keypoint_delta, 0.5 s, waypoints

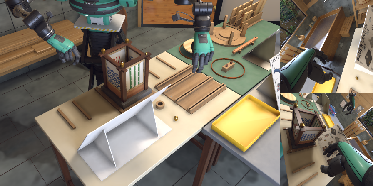R -309 661 938, -1 100 1, 99 1 -15, 34, tips 15 22 124, 24 71 125, 6 71 125, -10 40 66, -21 39 59. L 226 616 839, -1 100 1, -2 -1 100, 36, tips 15 -21 124, 24 -72 125, 6 -72 126, -10 -40 66, -21 -39 60. Base. Camera 980, 0 67 74, 100 -1 0

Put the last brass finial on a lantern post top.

R500499500505501499496501500t500500500i500500500m500500500r500500500l500500500 L482696523522501497481499495t500500500r500500500l500500500 B500500500
